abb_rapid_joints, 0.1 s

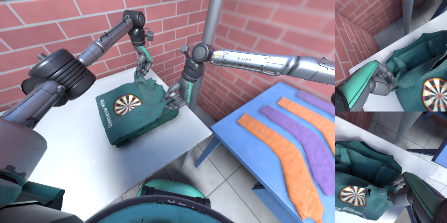R joints 99 24 -97 90 -67 68 -58, 444 92 930, -42 80 -44, 20 -39 -90, 0, tips 17 48 121, 23 60 126, 5 56 125, -12 52 122, -27 53 109. L joints 88 22 -62 42 65 -100 -23, 608 251 931, -49 40 -78, -60 49 63, 0, tips 15 -42 123, 21 -57 126, 4 -54 124, -13 -50 122, -27 -52 109. Torso joints 230. Base. Head 10 45. Camera 140 14 1272, 59 12 -80, 17 -98 -2
T_ROB_R: MoveAbsJ [98.6,24.2,-96.6,89.9,-66.9,67.9,-57.6], vmax, fine, tool0;
T_ROB_R: g_MoveTo 0.0;
T_ROB_R: Set_thumb [17.4,47.5,121.1];
T_ROB_R: Set_index [23.0,59.6,125.9];
T_ROB_R: Set_middle [4.9,56.4,124.6];
T_ROB_R: Set_ring [-12.4,51.7,121.9];
T_ROB_R: Set_little [-27.2,53.2,109.3];
T_ROB_L: MoveAbsJ [88.1,21.7,-62.4,42.5,65.3,-100.4,-22.7], vmax, fine, tool0;
T_ROB_L: g_MoveTo 0.0;
T_ROB_L: Set_thumb [15.0,-41.7,123.2];
T_ROB_L: Set_index [20.6,-56.6,125.6];
T_ROB_L: Set_middle [3.8,-54.4,124.3];
T_ROB_L: Set_ring [-12.8,-49.9,122.0];
T_ROB_L: Set_little [-27.2,-51.7,109.3];
Set_torso [229.7];
Set_base [0.0,0.0,0.0];
Set_head [10.0,44.9];

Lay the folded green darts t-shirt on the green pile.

T_ROB_R: MoveAbsJ [98.0,24.8,-96.7,90.4,-67.4,66.8,-57.8], vmax, fine, tool0;
T_ROB_R: g_MoveTo 0.4;
T_ROB_R: Set_thumb [21.2,79.0,100.0];
T_ROB_R: Set_index [19.5,33.8,113.5];
T_ROB_R: Set_middle [4.9,45.8,119.1];
T_ROB_R: Set_ring [-12.4,51.5,121.8];
T_ROB_R: Set_little [-27.1,53.2,109.3];
T_ROB_L: MoveAbsJ [88.0,20.7,-62.8,41.2,64.7,-99.9,-22.5], vmax, fine, tool0;
T_ROB_L: Set_thumb [21.1,-80.9,98.7];
T_ROB_L: Set_index [19.4,-30.4,112.7];
T_ROB_L: Set_middle [4.7,-44.4,119.1];
T_ROB_L: Set_ring [-12.8,-50.7,121.9];
T_ROB_L: Set_little [-27.1,-51.7,109.3];
